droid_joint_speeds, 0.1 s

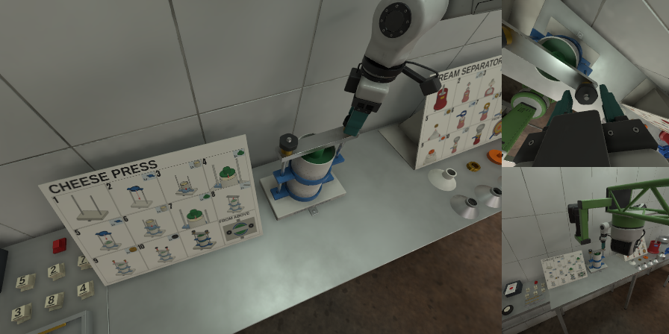R joints 64 108 -121 92 -71 60 152, 787 -191 276, 0 0 -100, 72 -70 1, 53. Torso joints 609. Base. Camera 509 169 668, 52 -20 -83, -36 -93 0

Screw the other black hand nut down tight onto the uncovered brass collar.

[0.18, 0.21, 0.13, 0.24, 0.10, 0.06, 0.02, 0.25, 0.000, 0.000, 0.000, 0.00]
